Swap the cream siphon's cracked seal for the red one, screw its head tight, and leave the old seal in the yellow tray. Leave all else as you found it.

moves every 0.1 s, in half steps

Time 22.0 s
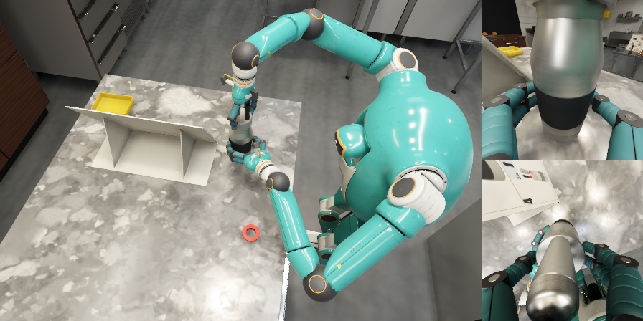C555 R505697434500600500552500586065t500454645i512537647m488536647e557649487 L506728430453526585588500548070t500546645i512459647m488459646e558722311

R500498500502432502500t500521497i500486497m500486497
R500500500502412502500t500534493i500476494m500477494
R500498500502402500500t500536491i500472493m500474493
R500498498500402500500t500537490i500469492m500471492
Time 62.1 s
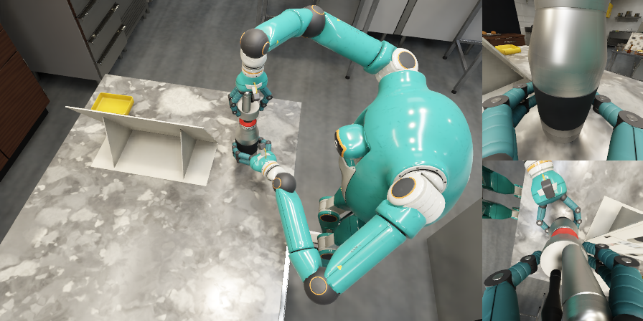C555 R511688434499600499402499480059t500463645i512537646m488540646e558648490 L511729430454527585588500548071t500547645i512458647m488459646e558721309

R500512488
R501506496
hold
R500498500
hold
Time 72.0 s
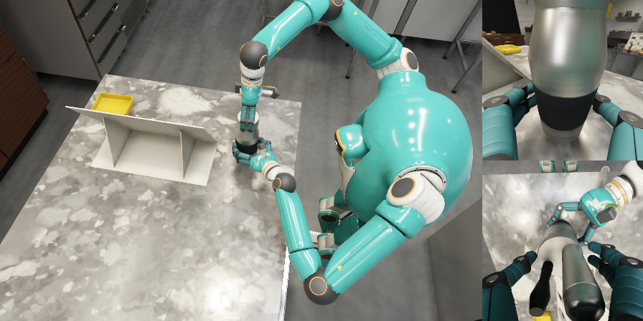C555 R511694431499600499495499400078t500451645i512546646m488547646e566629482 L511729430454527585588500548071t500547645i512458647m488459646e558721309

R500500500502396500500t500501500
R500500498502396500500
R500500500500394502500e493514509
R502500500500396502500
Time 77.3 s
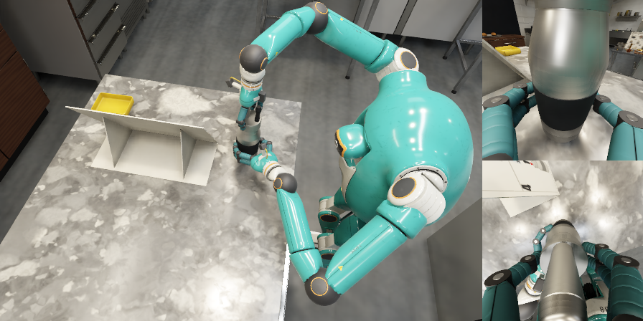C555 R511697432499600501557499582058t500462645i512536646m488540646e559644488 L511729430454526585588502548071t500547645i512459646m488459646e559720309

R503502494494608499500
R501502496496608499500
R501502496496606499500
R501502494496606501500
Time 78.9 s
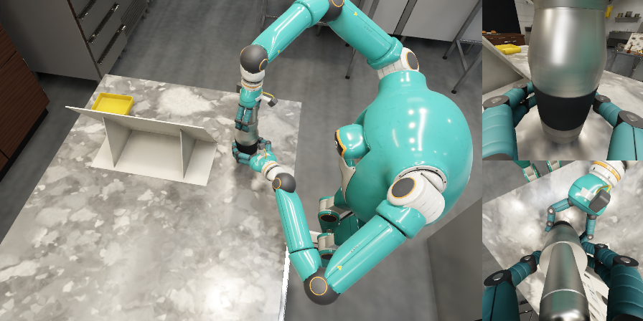C555 R511697431500600499449499414058t500462645i512536646m488539647e566629482 L511729430454527585588500548071t500546645i512458647m488459646e558721309

R498500500
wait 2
Rt500527493i500479495m500477495
R498498500t500509499i500493499m500492499
Rt500499500i500501500m500501500
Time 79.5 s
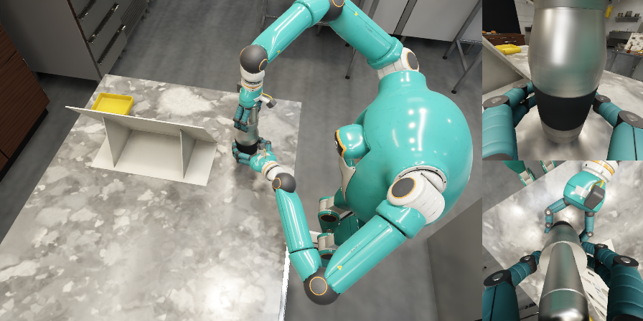C555 R511697431500600499445499417059t500461645i512536646m488539647e566629482 L511729430454527585588500548071t500546645i512458647m488459646e558721309

R498496500500498500500t500498500i500502500m500502500
R496490499500490500500t500498500i500503500m500504500
R494486499500480500500t500497500i500504500m500504500
R496490499500466502500t500494500i500510500m500507500
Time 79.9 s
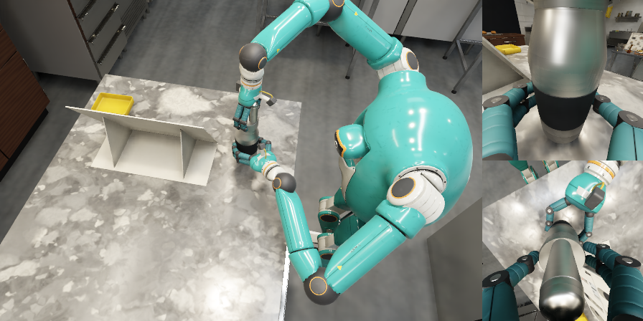C555 R510695431500600499451499413067t500456645i512539646m488542647e566629481 L511729430454527584588500548071t500546645i512458647m488459646e558721309

R498498500500454502500t500495500m500504500
R500502500500434500500t500496500i500506500m500503500e495508505
R500500500502414500500t500499500
R502500500502404500500
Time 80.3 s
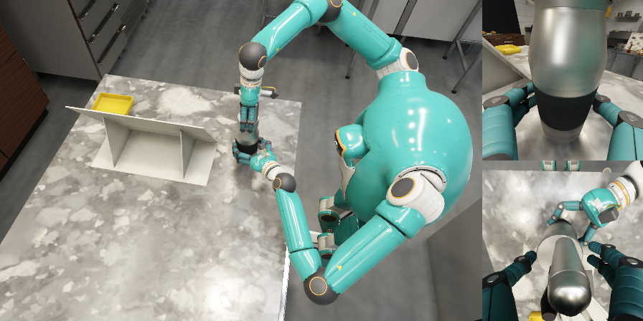C555 R510695431499600499498499400078t500451645i512547647m488546647e565631483 L511729430454527585588500548071t500547645i512458647m488459646e558721309

R502500500500404500500t500501500
R500502500500404500500
R500500500502404502500
R500500500502404502500
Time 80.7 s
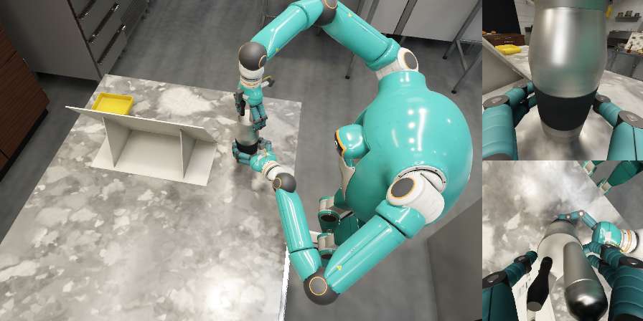C555 R510695431500600499565500424077t500452645i512547647m488546647e563635485 L511729430454527585588500548071t500547645i512458647m488459646e558721309

R500500498502406500500
R500502500500404500500
R500500500500404500500
R500500500502406502500e496510501
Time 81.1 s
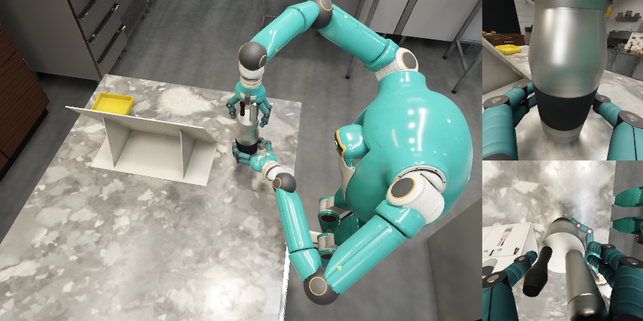C555 R510695431500600499599500486077t500452645i512547647m488546647e561639487 L511729430454527585588500548071t500547645i512458647m488459646e558721309

R500500498502410502500
R500500498500424500500
R500504500500446500500
R500500500500472500500
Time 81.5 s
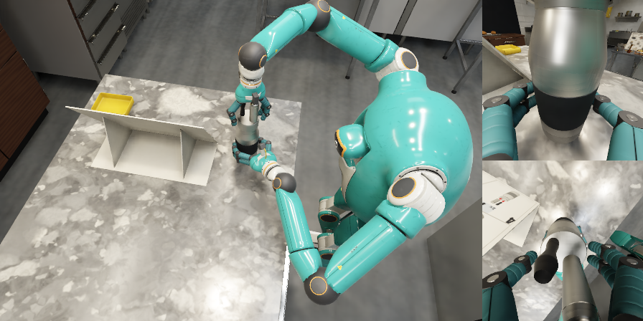C555 R510695431500600499591501541077t500452645i512547647m488546647e560642487 L511729430454527585588500548071t500547645i512458647m488459646e558721309

R500498500500490500500
R500500500
hold
Rt500504500i500496500m500496500
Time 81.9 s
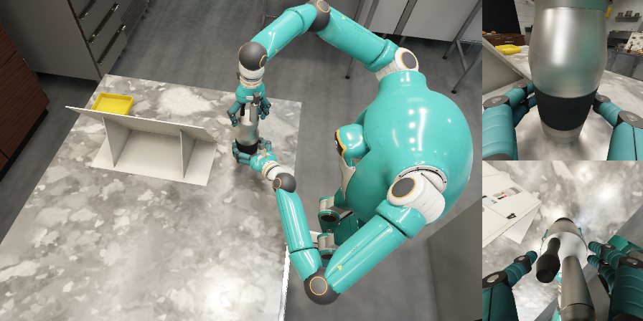C555 R510695431500600499589501545077t500452645i512547647m488546647e560642487 L511729430454527584588500548071t500547645i512458647m488459646e558721309

R500506500t500505500i500495500m500495500
R500510500i500495500
R500512500t500505500i500495500m500495500
R500508500t500505500i500499500m500495500
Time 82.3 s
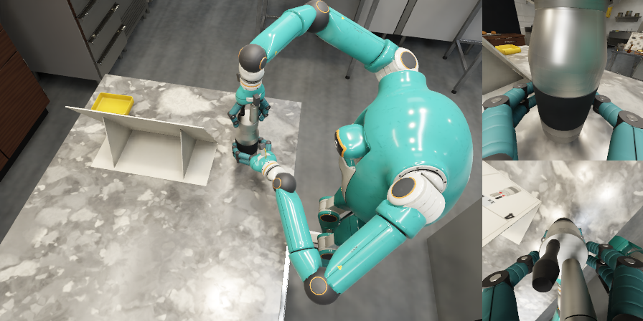C555 R510697431500600499589501545067t500458645i512542647m488541647e560643488 L511729430454527584588500548071t500547645i512458647m488459646e558721309

Rt500505500m500495500
Rt500505500i500501500m500495500
Rt500506500i500494500
R500502498500504500500t500520496i500483498m500485497
R500502498500520500500t500532491i500474495m500475494
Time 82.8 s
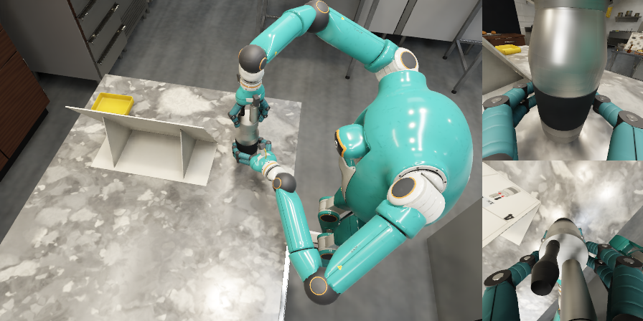C555 R510697431500600499591501542061t500461645i512541646m488538646e560643488 L511729430454527584588500548071t500547645i512458647m488459646e558721309

R500500500500540500500t500535489i500472494m500472493
R500500500500566500500t500536488i500471494m500471493
R500500500500584500500i500471494
R502500500498594500500
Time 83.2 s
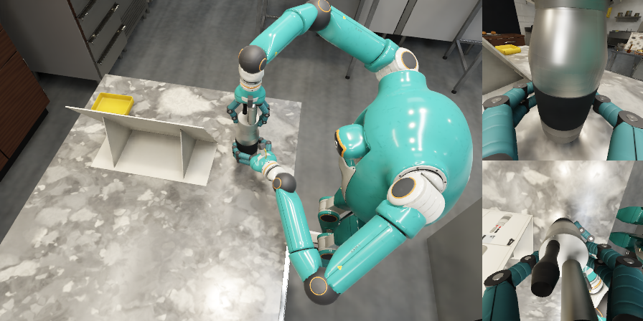C555 R510697431499600500600501491059t500462645i512540646m488537646e560641487 L511729430454527585588500548071t500547645i512458647m488459646e558721309

R502500500498592500500e509480495
R502500500500574498500
R502500498498554498500
R502500498498542498500
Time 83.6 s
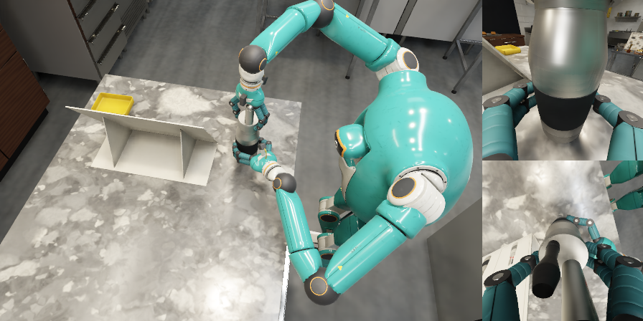C555 R510697431499600499582500442059t500462645i512540646m488537646e562638486 L511729430454526585588501548071t500547645i512459647m488459646e558720309

R502500498500536498500
R502500498498532498500
R502500498498532498500
R502500498498532498500
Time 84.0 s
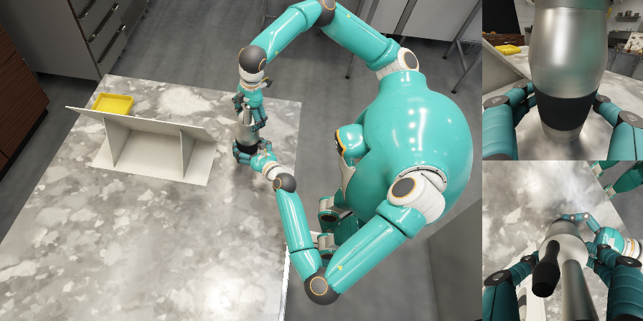C555 R510697431499600500564501424059t500462645i512540646m488537646e562636485 L511729430454527585588501548071t500547645i512459647m488459646e558720309

R503500496498530498500
R503500496498530500500
R502502498498532500500
R502502498498532498500
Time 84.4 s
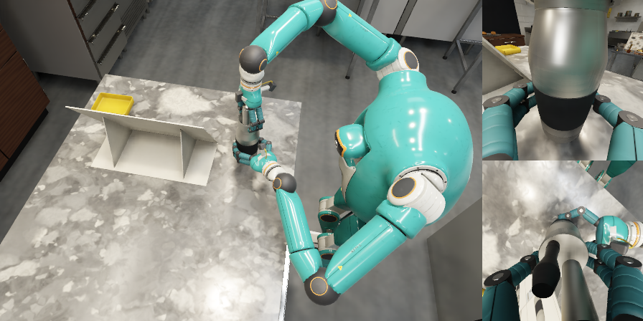C555 R510697431499600500544501410059t500462645i512540646m488537646e563635485 L511729430454527585588500548071t500547645i512459647m488459646e558720309

R503502496496532497500
R503502496496532497500
R503502496498532498500
R503502496498532498500
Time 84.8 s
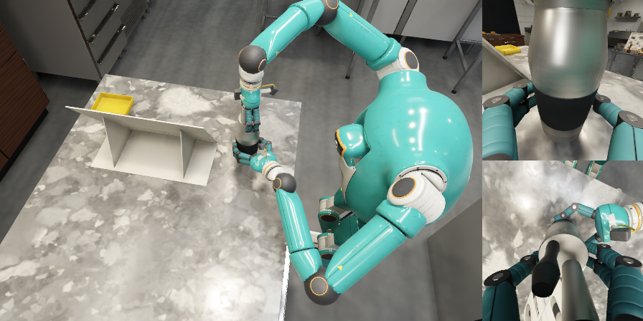C555 R510697431499600501522501402059t500462645i512540646m488537646e563634484 L511729430454526585588500548071t500547645i512459647m488459646e558720309

R503502496496532499500
R503502496496532499500
R503502496496532497500
R501502496496534497500
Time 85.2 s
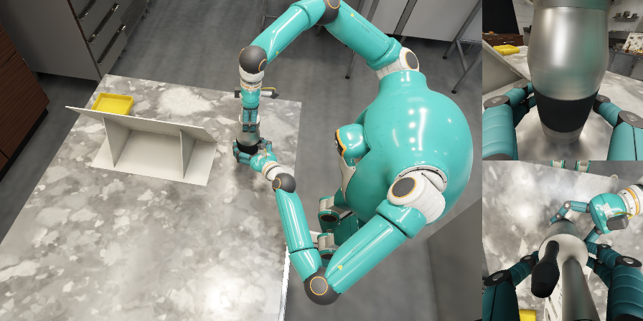C555 R510698431500600501499501400059t500462645i512540646m488537646e564633483 L511729430455526585588500547070t500546645i512459647m488459646e558720309

R501502496496534499500
R500502498496528499500
R498502498496520499500
R498502498498516500500
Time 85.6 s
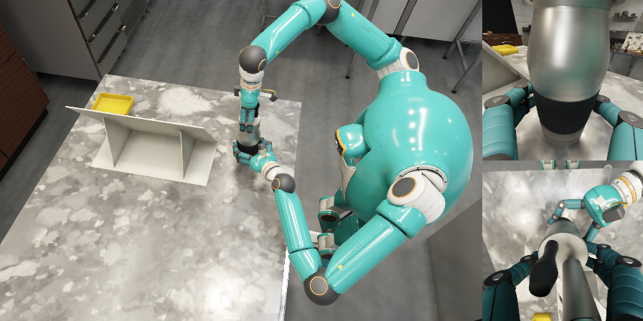C555 R510698431499600500484500401059t500462645i512539646m488536646e564632483 L511729430456527586589500546069t500546645i512459647m488459646e558719308

R501502496498516500500
R500500500500498500500 L500500500500500500500
hold
hold
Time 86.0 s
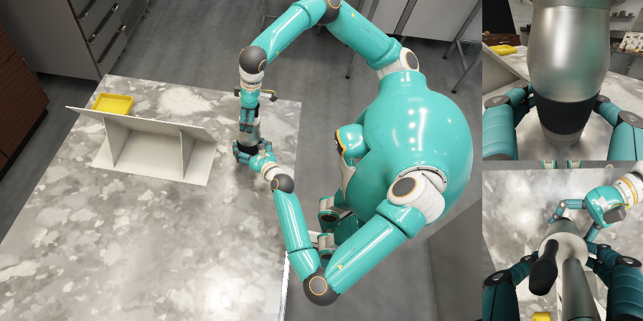C555 R510698431499600501486501401059t500462645i512540646m488536646e564632483 L511729430457527586590500544069t500546645i512460647m488459646e557717308

hold
hold
Rt500522495i500482497m500483497 L500500498t500477498i500518497m500519497
R500498500t500504500i500497500m500497500 Lt500496500i500503500m500503500e510516501
Rt500499500i500501500m500501500 L500500498t500501500i500499500m500499500
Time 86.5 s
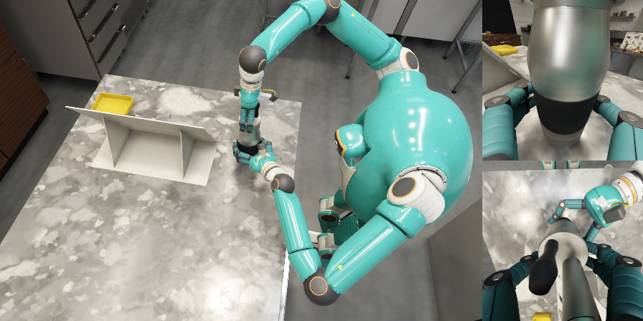C555 R510697432499600501485501401060t500461645i512540646m488537646e565632483 L511729430457527586589500545071t500547645i512459647m488459646e558719308

R500496498t500498500i500502500m500502500 Lt500502500i500497500m500497500e510518503
R500486498t500497500i500503500m500503500 L500500498t500503500i500497500m500497500
R500468500t500494500i500506500m500507500 Lt500505500i500492500m500492500e510516503
R500442500t500491500i500508500m500510500 Lt500509500i500489499m500489500
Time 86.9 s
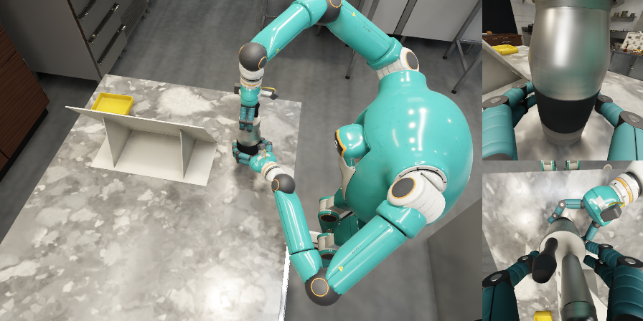C555 R510694431499600500485500401068t500457645i512543647m488540647e565631482 L511729430456527586589500545078t500551645i512455647m488455647e559722309

R500422500i500505500m500508500 L500500498t500507500m500491500e508512503
R500410500t500496500i500502500 L505500491t500502501
R502408502500498500500 L511500481i500498500
R512420514500496500500t500501500 L517498466
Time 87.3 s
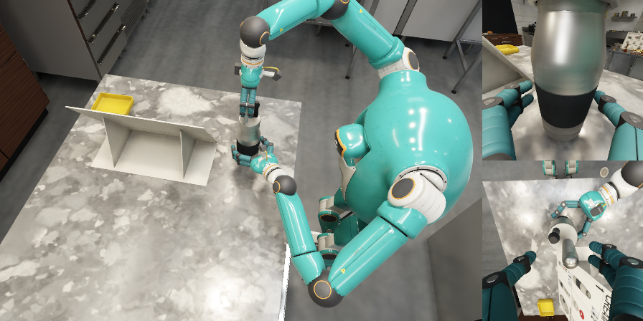C555 R510675432499600500485500401081t500450645i512548647m488548647e568625479 L512729428456527586589500546092t500556645i512446646m488447647e561723307

R527438528500494500500 L524496453t500499500
R549462553500490500500 L526492443496500497500
R565486573500486500500 L522486438489500494500
R568500580500486498500 L509470433474500486500
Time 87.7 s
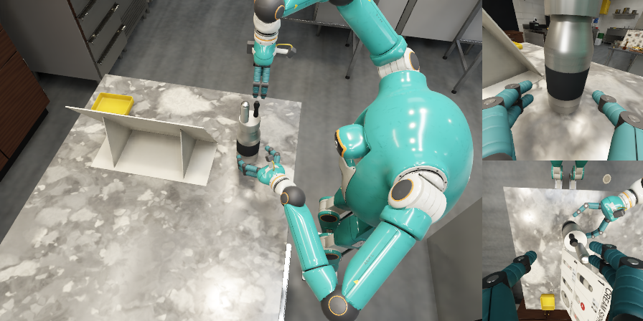C555 R520666442499600500492500400080t500451645i512548647m488548647e576620491 L518727415456531584589500546092t500555646i512446647m488446647e567715296

R565504575500486498500 L494454427459500478500
R559510572500484498500 L486448421451498475500
R555520572500482498500 L485446419449498473500
R554528576500482498500 L485444419447498471500
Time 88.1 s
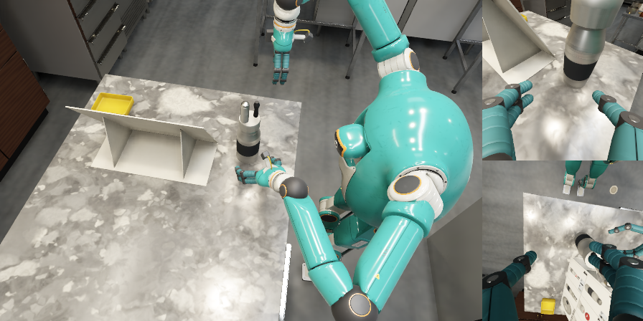C555 R533668459499600500504500400080t500451645i512548647m488548647e587621510 L516717398463563568588500548092t500555645i512446647m488446647e564680289

R556536580500480498500 L483440415445500470500
R554540582500478498500e561528575 L483440413444500468500
R554542582500478498500e563532571 L483440413444500468500
R554542580500478500500e568538566 L483440415444500468500
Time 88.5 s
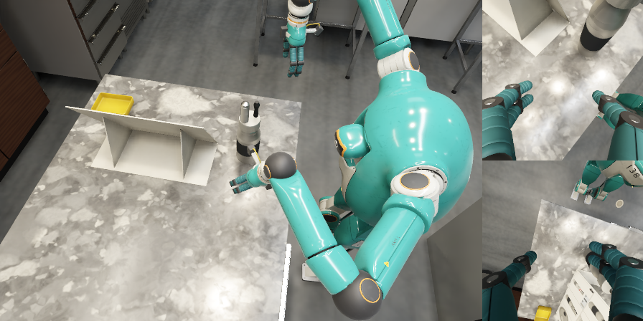C555 R545677477499600500521500402080t500451645i512548647m488548647e600627527 L512705378481591536588499548092t500555645i512446647m488446647e560666293

R552542578500478500500 L485444419443498470500e459450553
R544532564500482498500 L487452434453498476500
R530524544500488498500 L490468452466500483500
R515510522 L494482473479500491500
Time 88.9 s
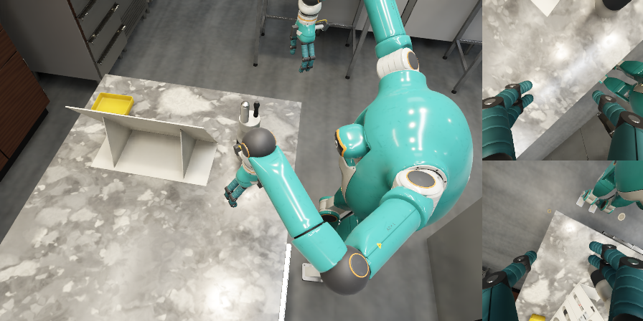C555 R555684491500600499533499406080t500451645i512548647m488548647e613635538 L511695363498600504587499549092t500555645i512446647m488446647e553658302

R505504507500498498500 L495494489490500497500
L498500498
hold
hold
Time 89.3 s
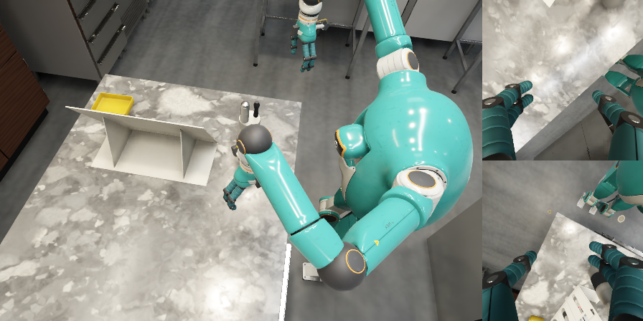C555 R555684492500600499534499406080t500451645i512548647m488548647e614636538 L510694361500600500587500549092t500555645i512446647m488446647e552658303

hold
B498498503
B497495506
B495493509
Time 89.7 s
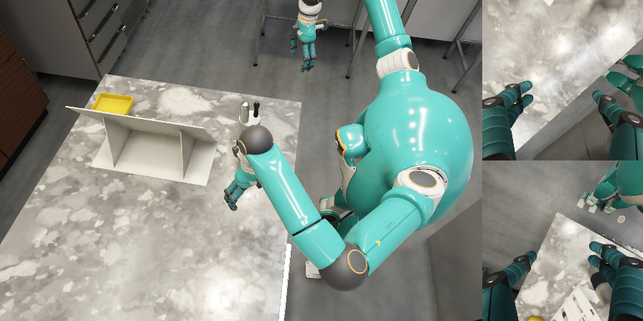C555 R555684491501600499535499406080t500451645i512548647m488548647e613636539 L511694361500600500587500550092t500555645i512446647m488446647e554658304

L502498502 B493491511
B491488514
B490485517
B489483520
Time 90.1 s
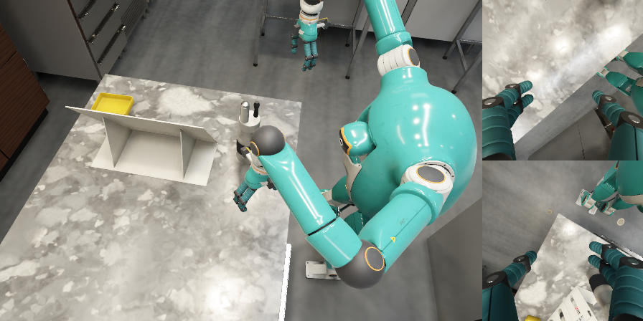C555 R556684493501600499539499408080t500451645i512548647m488548647e612636542 L518694360500600500585500553092t500555645i512446647m488446647e563658305

B487482522
B486480524
B484477527
B483475529
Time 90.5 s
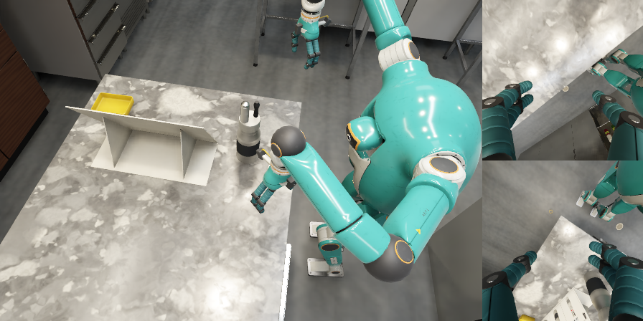C555 R558684495501600500546499411080t500451645i512548647m488548647e610636549 L529694360500600500580500560092t500555645i512446647m488446647e578658308

B482473532
B481471535
B480470536
B478468538
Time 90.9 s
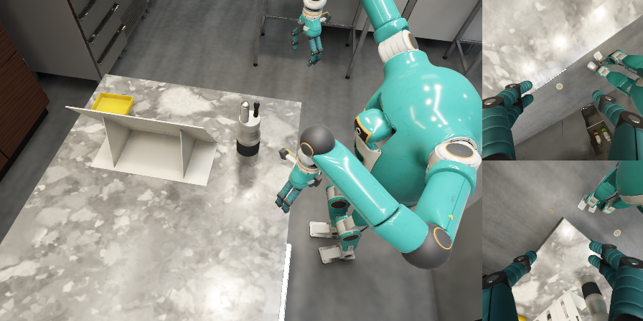C555 R560684499501600500555499416080t500451645i512548647m488548647e606636557 L545694362500600500574500568092t500555645i512446647m488446647e599658315

B477466540
R501500503 B477465541
B476464543
B475463544
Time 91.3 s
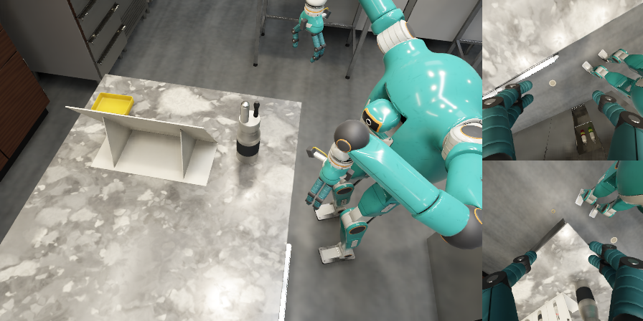C555 R561684503501600500565499424080t500451645i512548647m488548647e600636567 L564694365500600500565500576092t500555645i512446647m488446647e624658325

B474462545
B474461546
B474460547
B474460547
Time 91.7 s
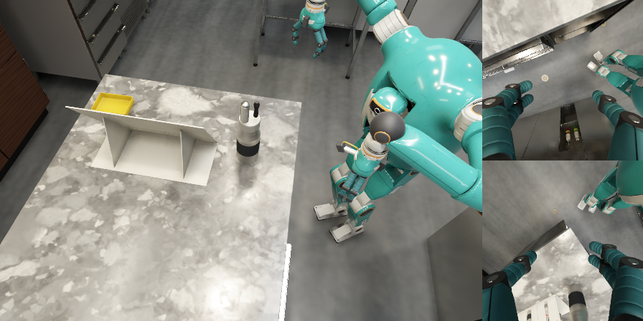C555 R563684508501600500575499434080t500451645i512548647m488548647e592636577 L585694372499600500553500585092t500555645i512446647m488446647e649658341

B473459548
B473459548
B473458549
B473459549
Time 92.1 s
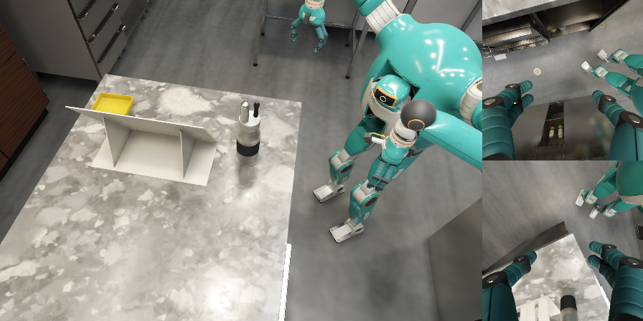C555 R563684514501600500584499445080t500451645i512548647m488548647e581636586 L605694382499600500540500592092t500555645i512446647m488446647e674658361

B473459548
B473460547
B473460548
B474461546
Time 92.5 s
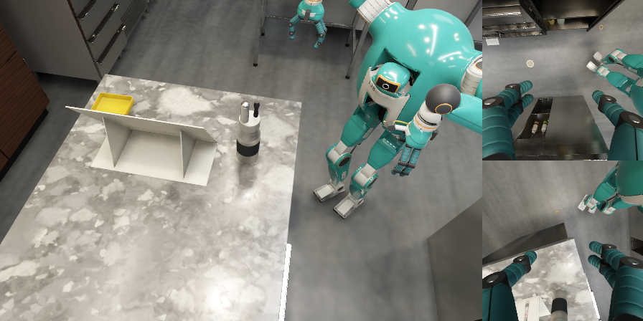C555 R563684518501600500590499457080t500451645i512548647m488548647e570636593 L621694394499600500528500596092t500555645i512446647m488446647e695658385

B475461545
B475462544
B476463544
B476465542
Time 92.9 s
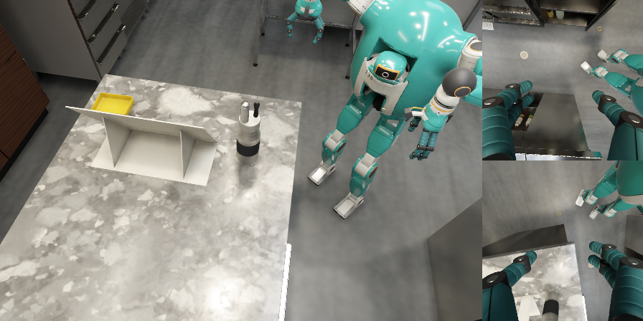C555 R561684524501600500596499471080t500451645i512548647m488548647e559636598 L639694410500600500513500599092t500555645i512446647m488446647e710658409

B477466540
B478467539
B479469537
B481472534
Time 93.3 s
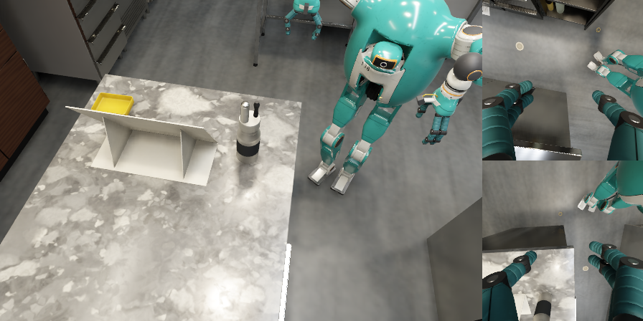C555 R560684529501600500598499483080t500451645i512548647m488548647e549636602 L650694424500600500501500600092t500555645i512446647m488446647e722658431

B482473533
B482474531
B484476528
B485479525
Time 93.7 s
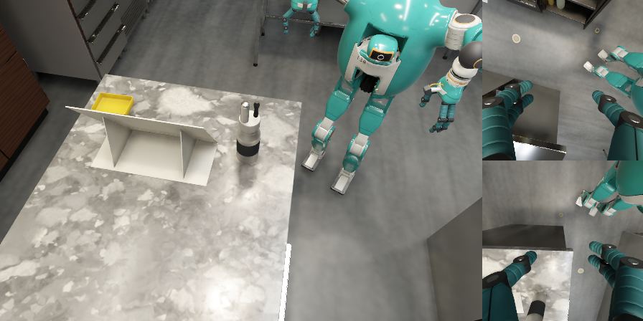C555 R559684532501600500600499492080t500451645i512548647m488548647e540636603 L658694436500600500492500600092t500555645i512446647m488446647e729658450

B487481523
B488483521
B490485518
B491488515
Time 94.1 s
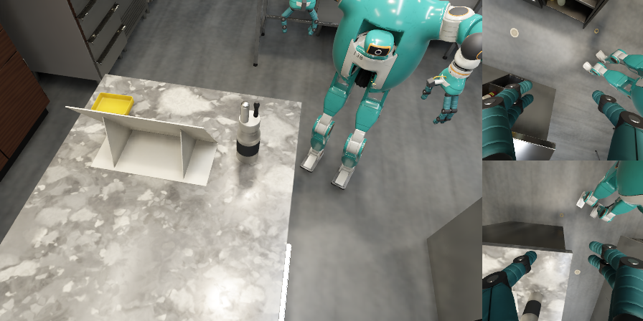C555 R557684533501600500600499499080t500451645i512548647m488548647e535636604 L663694445500600500485500599092t500555645i512446647m488446647e732658463

B493490512
B494492509
B496495506
B498497503
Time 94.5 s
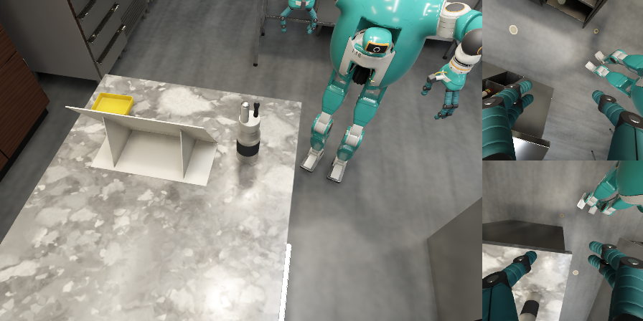C555 R557684535501600500600499501080t500451645i512548647m488548647e532636604 L665694449500600500482500598092t500555645i512446647m488446647e734658470

hold
hold
hold
hold
